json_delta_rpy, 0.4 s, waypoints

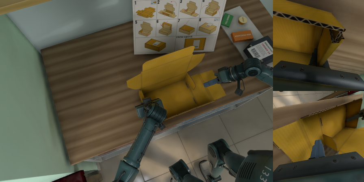R 468 -98 871, 23 61 -76, 7 76 64, 0. L 518 207 848, 45 -3 -89, 10 100 1, 9. Base. Camera 297 363 1793, 30 -15 -94, -44 -90 0

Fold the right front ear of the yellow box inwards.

{"right": {"position": {"x": -78.7, "y": -27.4, "z": -7.3}, "rotation": {"roll": -1.7, "pitch": 6.0, "yaw": 4.1}}, "left": {"position": {"x": -0.8, "y": 2.4, "z": -7.9}, "rotation": {"roll": 1.5, "pitch": 0.6, "yaw": 0.0}, "grip": 0.05}}
